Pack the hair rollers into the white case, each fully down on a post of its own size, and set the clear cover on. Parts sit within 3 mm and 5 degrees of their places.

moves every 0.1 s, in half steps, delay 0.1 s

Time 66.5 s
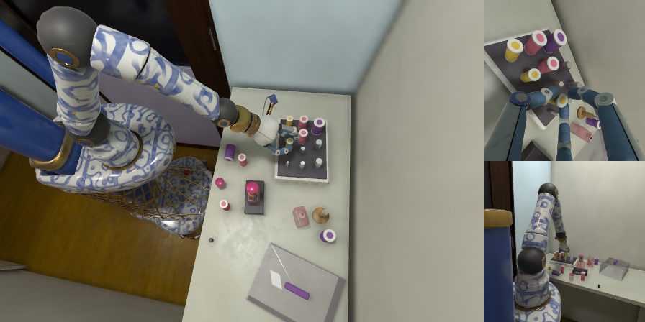C569 R520675329573569499533464413021t500481646i513508645m482510647e420572333

R500536500t500501500m501499500
R500532500t500499500m499500500
R500522500t500499500i501501500m498501500
R498512501t500498500i502501500m498501500
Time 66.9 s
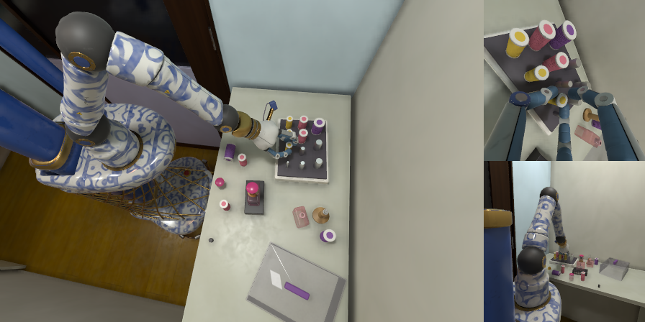C569 R520682329573569499533464413022t500479647i513508645m481511647e425575334

Rt500498500i503502500m498501500
R499502498t500498500m498501500
Ri504502501
R500500500t500499500i504502502
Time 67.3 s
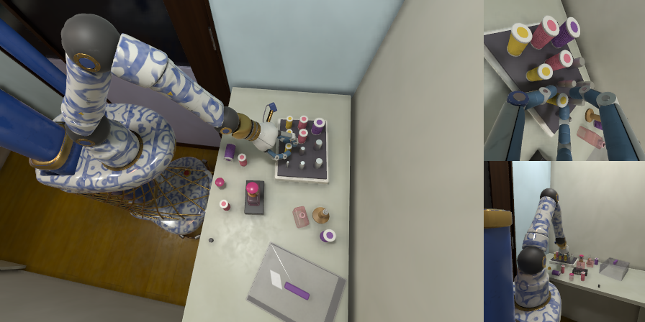C569 R520683329573569499533464413028t500477647i516510645m479512647e425576334

R500496500
R500488500i503501501
R500474500t500498500i503502500m499501500
R502456493498502501500t500492500i508505500m494504500
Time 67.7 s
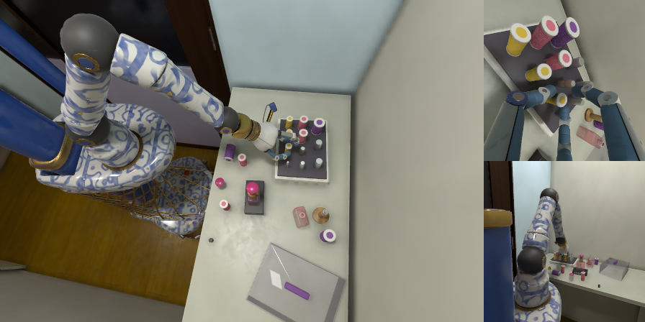C569 R520682329573569499533464413031t500476647i520511647m479512647e423574334

R505442480496502501500t500489500i510506500m491505500
R512438455493504504500
R522440429491508507500
R527454411491508507500
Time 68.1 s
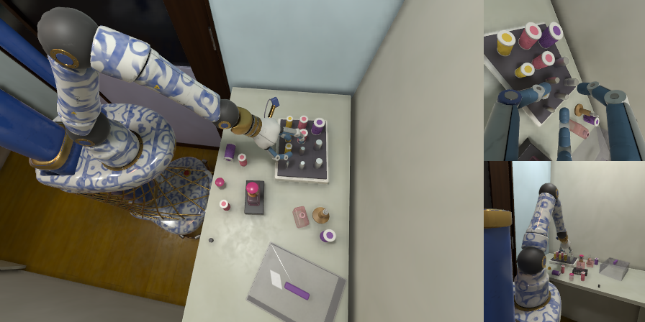C569 R522669322571570494531461413052t500466647i529517647m471517647e417570330

R529466403491506507500
R528478394494506508500
R530488394496504507500
R530496392500502506500
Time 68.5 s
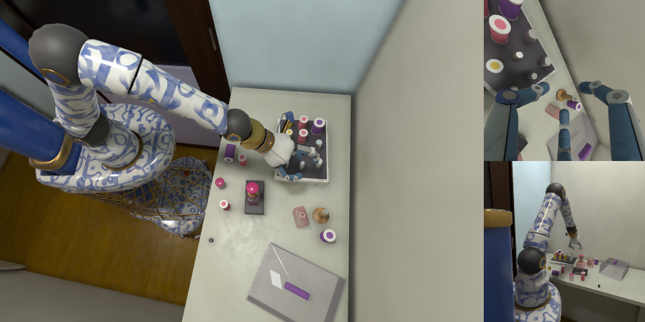C569 R529663298566574487530458414054t500465647i530517647m470517647e420573318

R528506394502500506500
R529516396505498503500
R528528399508498500500
R524544402510496499500
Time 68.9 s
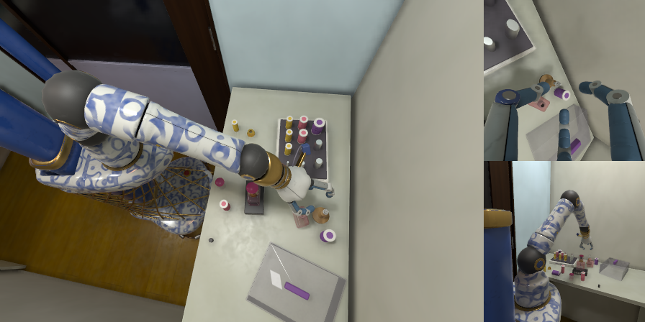C569 R534665278564576489532461413054t500465647i530517647m470517647e424583298

R522558415510494499500
R516564439508496498500
R509562464
R504548484501500498500
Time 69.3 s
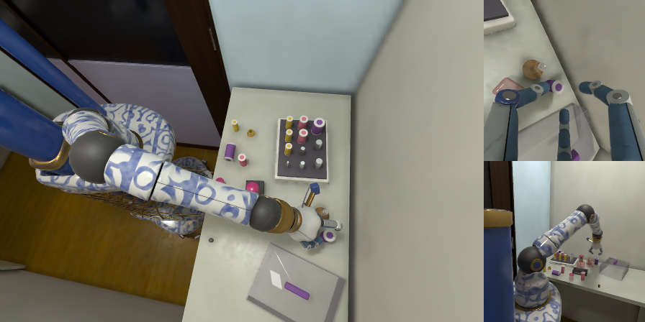C569 R539679261564577496534467412054t500465647i530517647m470517647e427598284

R503532495
R500514500
R499504502
hold
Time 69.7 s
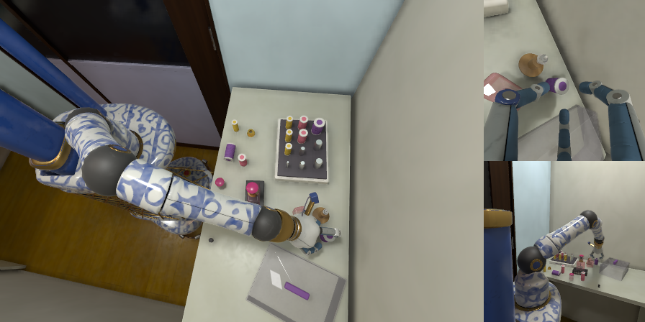C569 R539684260565576497534467412054t500465647i530517647m470517647e428601282

hold
R516514500
R531528498
R537536498
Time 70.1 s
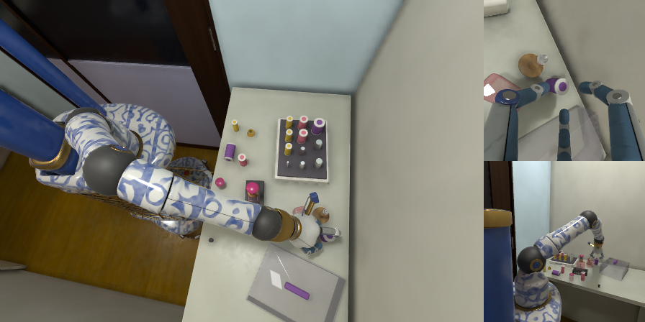C569 R541686260565576497534468412054t500465647i530517647m470517647e431605283

R531532498t500503500i497499500m503498500
R520522498t500503499i496498499m505498499
R515512500t500505499i494496498m507496498
Rt500504500i497498500m504498500
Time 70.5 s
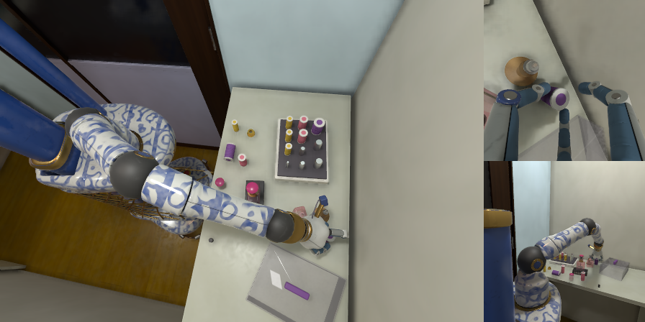C569 R547692260564576497534468412047t500468646i527516646m473516647e436612283

R502500501t500509501i497498501m503498501
Rt500504501i498499501m503498501
Rt500498500i496498500m500499500
Ri496498500m500499499
